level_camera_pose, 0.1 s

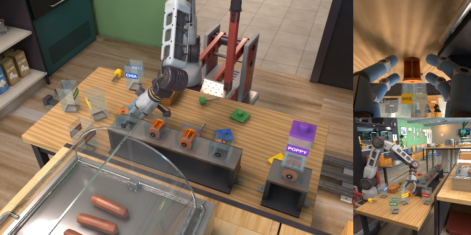R -175 831 977, -61 77 19, -30 0 -95, 47, tips 18 -31 147, 18 31 146, -18 32 147, -18 -32 146. Base. Camera 865, -1 65 76, 100 1 0
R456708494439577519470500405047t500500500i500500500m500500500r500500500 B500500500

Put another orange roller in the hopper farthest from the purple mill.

R454710495439577519470500404045t500501500i500499500m500499500r500501500
